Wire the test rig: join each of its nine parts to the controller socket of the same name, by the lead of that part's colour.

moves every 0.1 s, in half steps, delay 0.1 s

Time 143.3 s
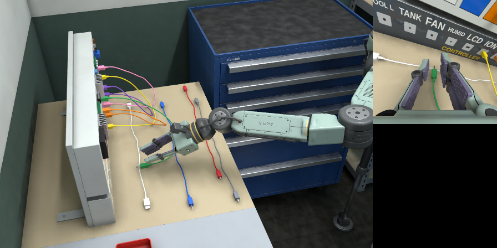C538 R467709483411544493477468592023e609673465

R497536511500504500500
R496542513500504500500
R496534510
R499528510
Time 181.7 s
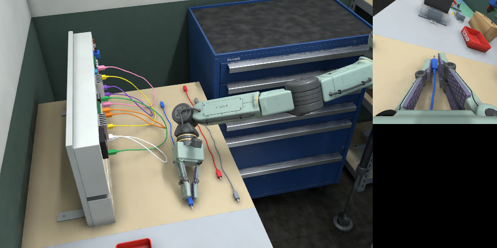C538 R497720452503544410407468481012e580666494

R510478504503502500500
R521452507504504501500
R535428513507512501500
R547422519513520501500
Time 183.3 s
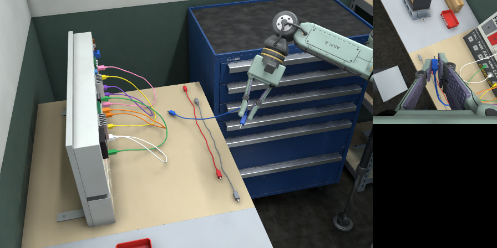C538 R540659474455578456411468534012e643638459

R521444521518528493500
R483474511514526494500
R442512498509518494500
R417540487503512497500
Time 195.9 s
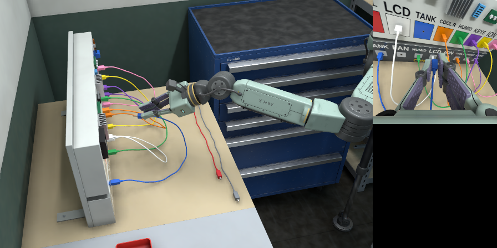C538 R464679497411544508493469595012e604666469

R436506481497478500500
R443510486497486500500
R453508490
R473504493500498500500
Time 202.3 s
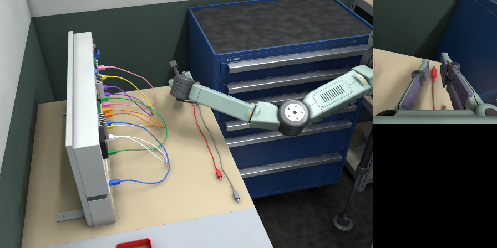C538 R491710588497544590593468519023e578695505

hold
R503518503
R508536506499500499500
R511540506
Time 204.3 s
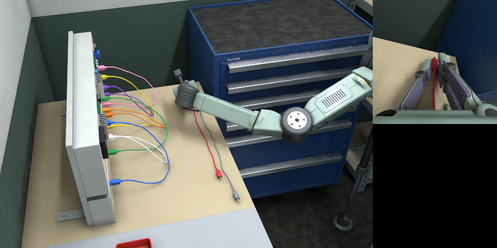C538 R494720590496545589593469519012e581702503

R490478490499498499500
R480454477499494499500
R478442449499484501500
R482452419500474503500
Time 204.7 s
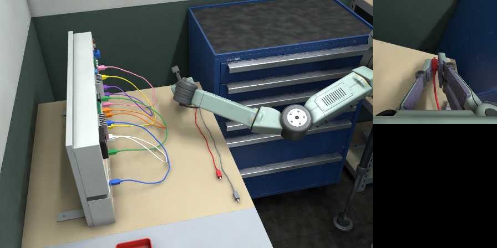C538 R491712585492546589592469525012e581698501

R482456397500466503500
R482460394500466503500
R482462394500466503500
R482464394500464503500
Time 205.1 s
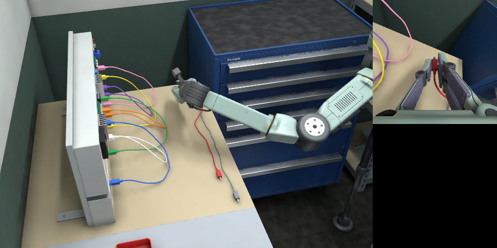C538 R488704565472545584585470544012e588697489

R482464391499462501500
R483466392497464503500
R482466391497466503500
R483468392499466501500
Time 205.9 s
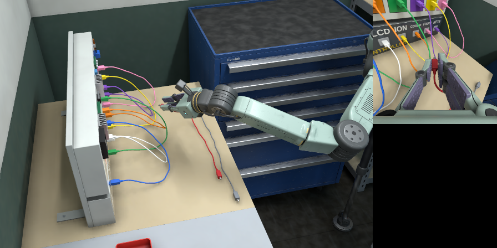C538 R480689515429546554548475584012e608687467

R484468387499464501500
R484468387497464503500
R485470391496464501500
R483470392497462500500
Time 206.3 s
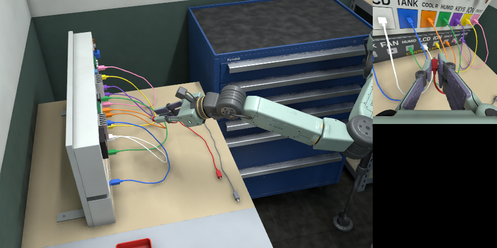C538 R477683494419546536528477593012e612681464

R481470390497462500500
R476474394496464501500
R469484407494464500500
R462494425497466500500
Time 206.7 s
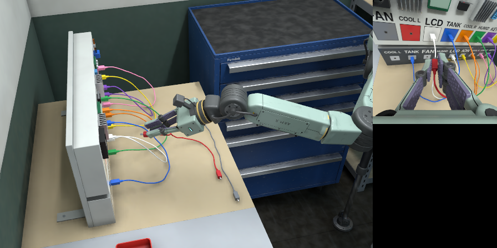C538 R471677469412547508498479598012e613671463

R449508452497472500500
R436518473497478500500
R436518487497486500500
R448510493
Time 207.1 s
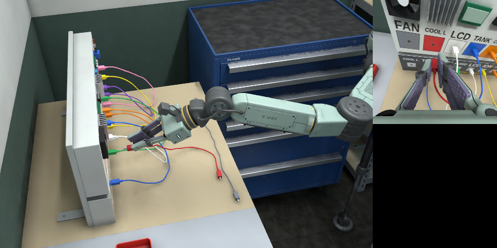C538 R461679461412547494483480597012e605668468

R470502496
hold
hold
hold
hold
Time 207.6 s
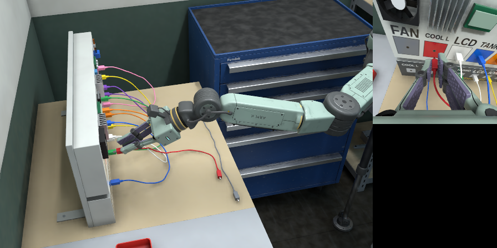C538 R456680460412547493482481597012e598668473

hold
hold
R500500503
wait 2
R500500500
hold
R496500499497498500500
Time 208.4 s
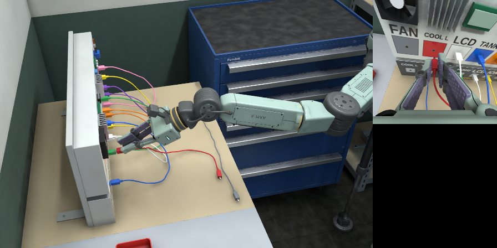C538 R456680461412547493482481597012e598668473

R490500499493498499500
R486500500489498497500
R484500499486498497500
R486500497487498499500
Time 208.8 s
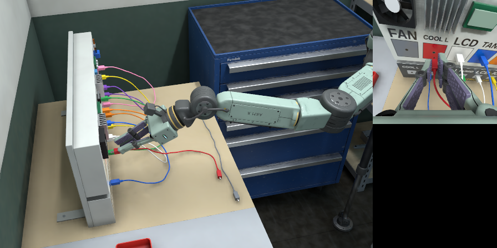C538 R453680461413547489481487597012e596667475

R486498497490498499500
R486498497494498500500
R486500497
R489502497
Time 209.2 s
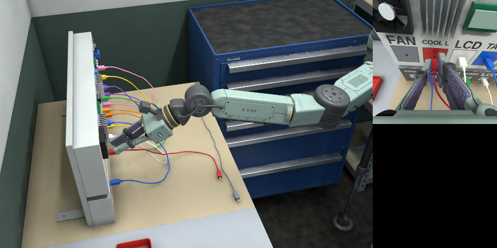C538 R450680460413547485480493598012e593665478

hold
hold
R489502497
R482502496499500501500
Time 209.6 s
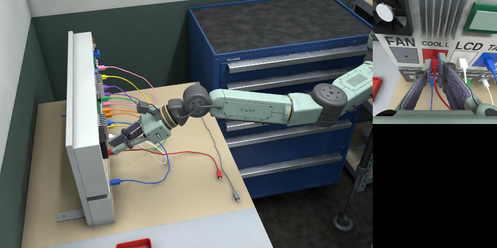C538 R449680460413547485480493598012e591665481

R476504496
R473506496499500504500
R475510497
hold
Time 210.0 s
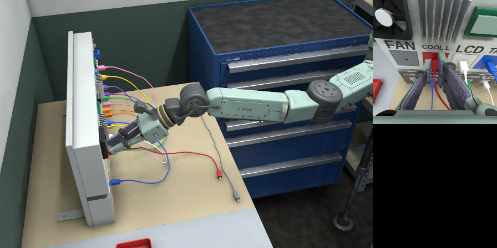C538 R448679459413547485480493598012e589665483

hold
R489508500
R497506500499500501510
R499506501500500500500
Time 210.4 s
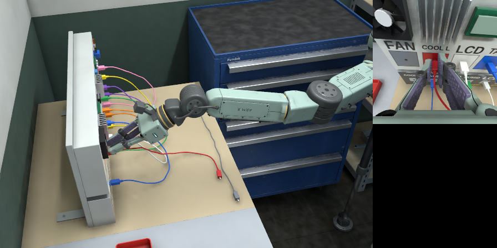C538 R448679459413547485480494598013e589665482

hold
hold
hold
R503502497496498510500
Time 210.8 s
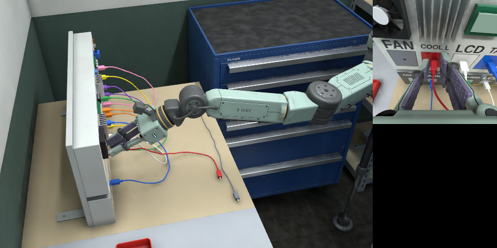C538 R447680459413547485480493598022e589665483

R504506499493498518500
R507508501490500521500
R504506504490500521500
R504508504490500521500
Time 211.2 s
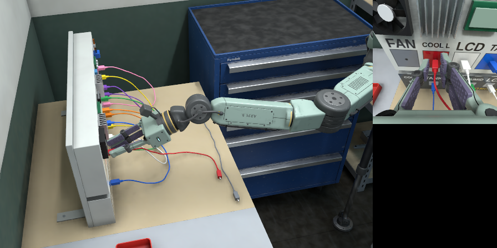C538 R448681459407533482479497598022e595670476

R504508501493500521500
R504506501493500518500
R504504501493500516500
R501502501496500510500
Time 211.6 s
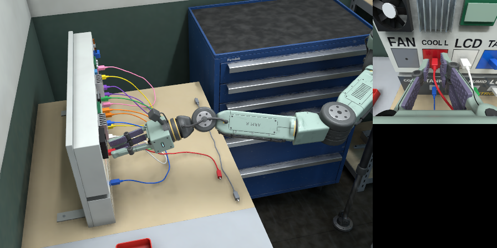C538 R449682460404521480480499598022e598677473

hold
hold
hold
R500500500500500500478
hold
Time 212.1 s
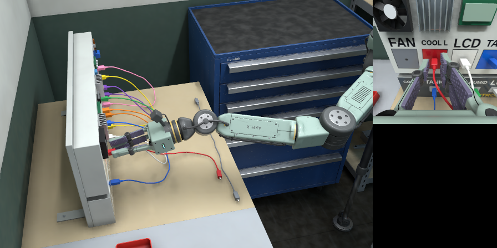C538 R449682460404517480480500598022e599680473

hold
hold
hold
hold
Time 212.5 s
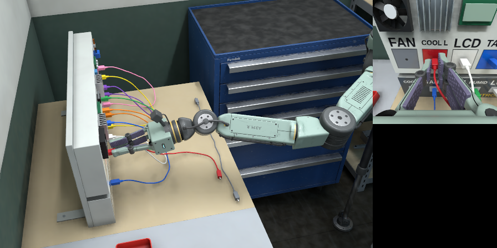C538 R449682460404517480480500598013e599681473

hold
hold
hold
hold
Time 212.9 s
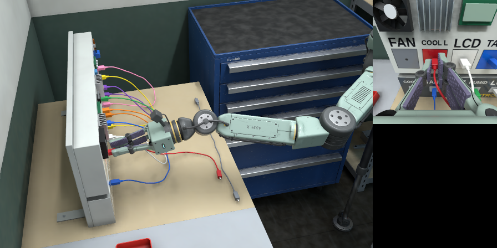C538 R449682460404517480480499598012e599681473

R493502499
R486502497499500501500
R477502497
R473502496499500504500
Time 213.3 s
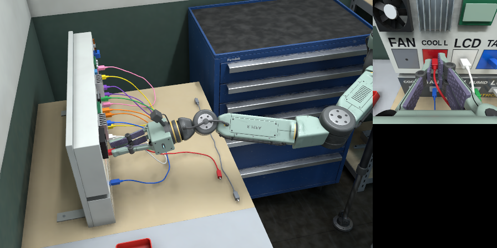C538 R449682460404517480480500598012e598680474

R475502497
R480500497
hold
hold
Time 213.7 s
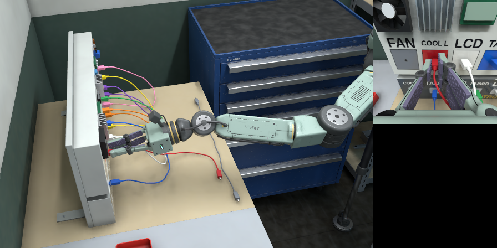C538 R448683460404517480480500598012e597681475

R492500500500500500500
R501498501
hold
R501498501
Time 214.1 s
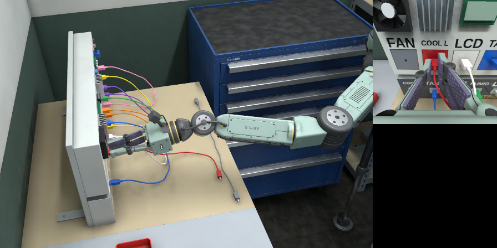C538 R448683460404517480480500598012e597681474

hold
hold
R501498501500502500511
hold
R501498501500500500500
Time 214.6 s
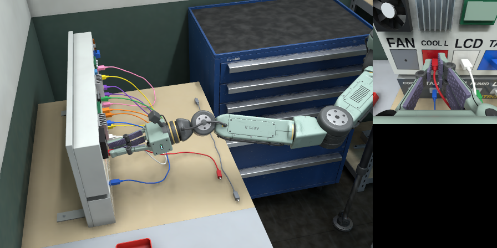C538 R448682460403517480480500598014e597680474

hold
hold
hold
R513492501
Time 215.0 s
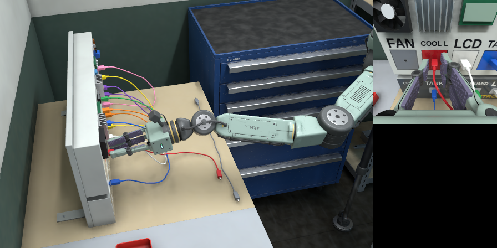C538 R448682460404517480480500598023e597680474

R534476506
R554470512501492499500e541508468
R565474517506482497500e540518472
R568488520508472497500e531532483
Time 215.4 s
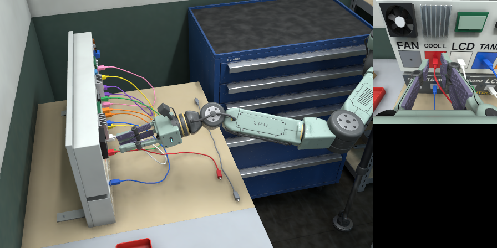C538 R458677462405519475474499597023e605683469

R566500516508466497500e521526490
R565512517510462499500e514472486
R562522517510462499500e511424483
R562528514510462499500e503424492
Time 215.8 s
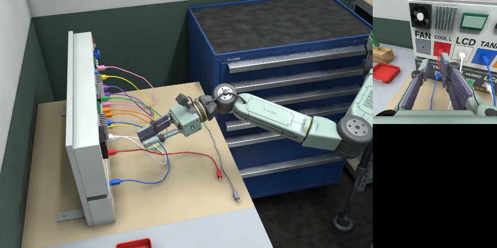C538 R470678466413521456453493588023e608683466

R562536514511460497500e492450503
R561540516513460499500e483472508
R558542516511462500500e480476514
R559538517511462500500e477462517
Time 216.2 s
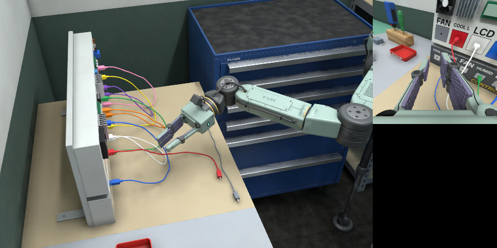C538 R485687469430527434429486569023e607671466

R562540517511460500500e473456521
R562540517510460501500e469460525
R561538516510460504500e466466528
R561540519510460504500e467470530
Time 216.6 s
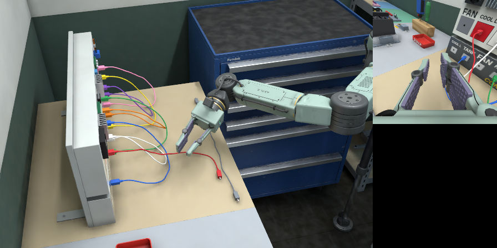C538 R496694472447530421415481549023e603664469

R562540520510460504500e470470530
R564538519510462504500e470478530
R566536519510460504500e474476528
R562534517508462506500e474478528
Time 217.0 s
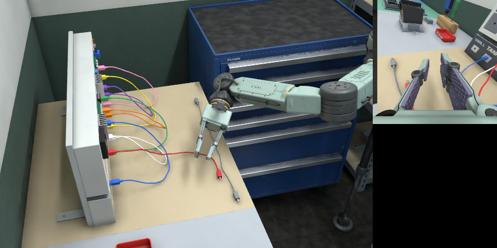C538 R510703476469535411406475523023e598659475

R556530517507464507500e477476528
R548524514506470506500e482488521
R538518513506476503500e487492516
R527512507504484501500e490490513
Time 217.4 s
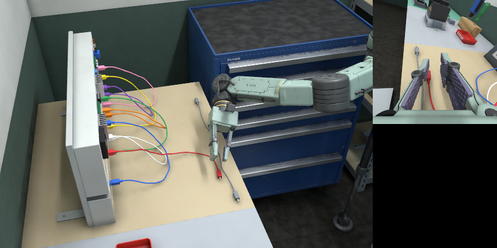C538 R522709480490538408405470498023e593655480

Re494490508
R503500500500498500500
hold
hold
hold
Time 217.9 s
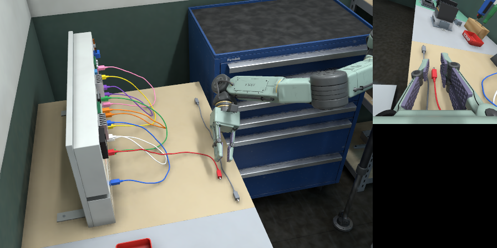C538 R524709480492539408405470495023e592653481

R493520499500498500500e490498513
R487536499e482500521
R486538500500498500500e482508518
R490532499
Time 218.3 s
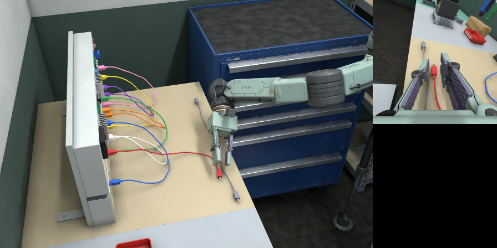C538 R522715480494539408405470494023e589654485

R490528499
R492526500
R496516501
hold
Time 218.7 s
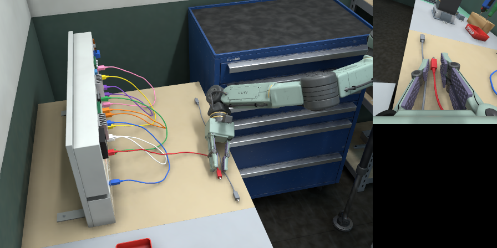C538 R520720480494538408405470493023e588657486

hold
R500504500501500499477
hold
hold
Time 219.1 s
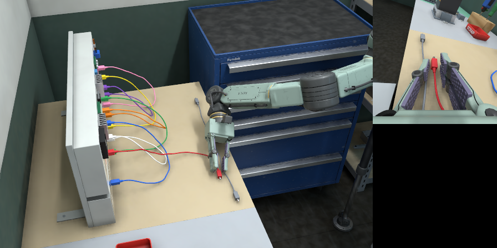C538 R520720480495539408405471493020e587657486

R497502500
hold
hold
hold
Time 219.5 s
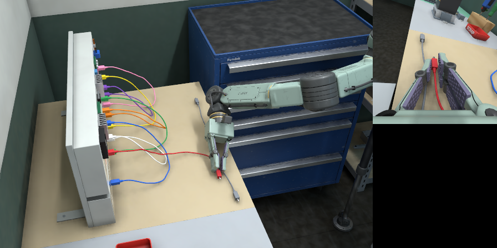C538 R520720480494539408405470493013e587657486

hold
hold
hold
R503476497504502501500
R503452492510504501500
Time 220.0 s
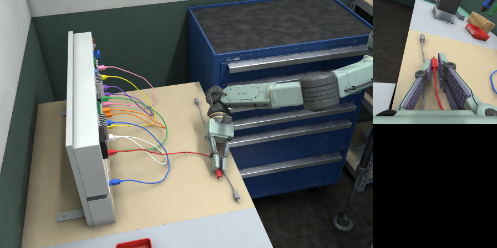C538 R520720480494539408405470493013e587657486

R483452477520506500500
R456470464530510502500
R441482457533516502500
R441484457527524502500
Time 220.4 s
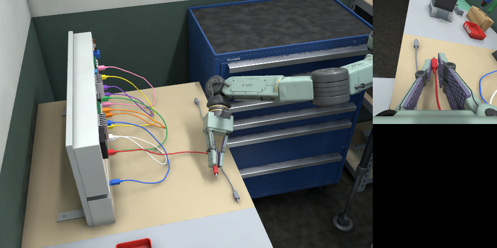C538 R516712475490551415405470493012e593651481

R445484459520532500500
R448486462513538499500
R452488466504540499500
R456488470501542499500
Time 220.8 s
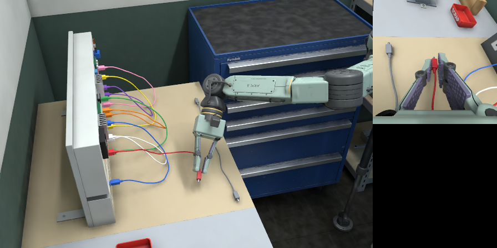C538 R504709467474564427405471509012e600649475

R459488473499542499500
R461488472499540499500
R459490470499540499500
R461490472499540499500
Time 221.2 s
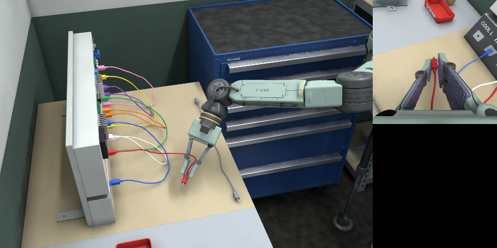C538 R495706460456564438411473536012e606648470

R461490472499540499500
R461490474499542499500
R461490472497542500500
R462490473497540500500
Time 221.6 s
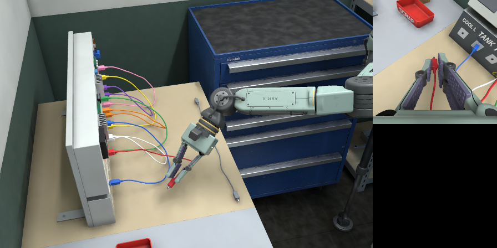C538 R487704455441565452424475560012e611650467

R462494476497538503500
R460496477496538504500
R465500481493536507500
R468504484491534511500
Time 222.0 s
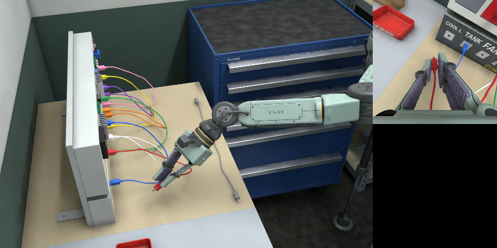C538 R478702449429563470445476580012e612655465

R470508490490530516500
R472510491491526517500
R475512494491522520500
R473514496491522523500
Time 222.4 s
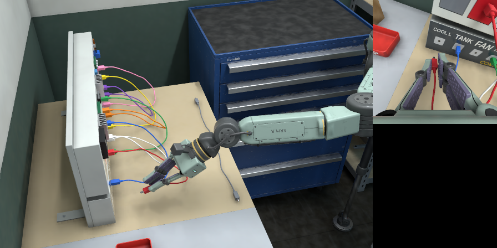C538 R472703447418554483466477591012e612663464

R469516497493520521500
R465518493494516517500
R459520493496510510500
R459518490
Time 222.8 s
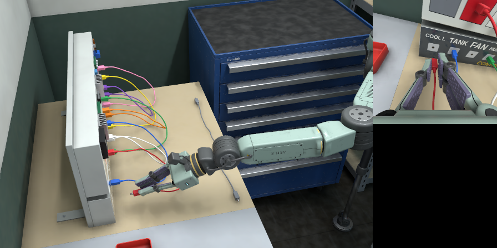C538 R464707445409540494484478596012e608678466

R473512496499502501500
hold
hold
hold
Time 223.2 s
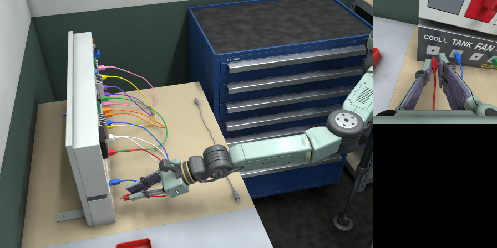C538 R460709444408539495485478597012e604681469

hold
hold
R483498494
R469498491
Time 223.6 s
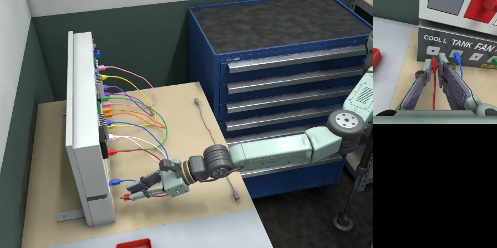C538 R459709444408539495485479597012e604681469

R468500493
R477500494
R489500497
hold
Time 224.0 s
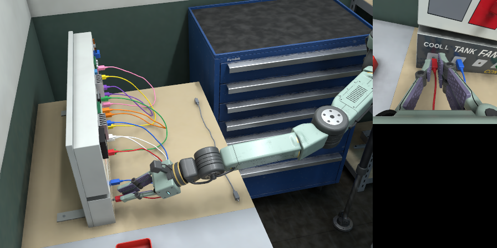C538 R454709443408539495486478597012e595682476

hold
R490500499
R482502496500498503500
R476502496
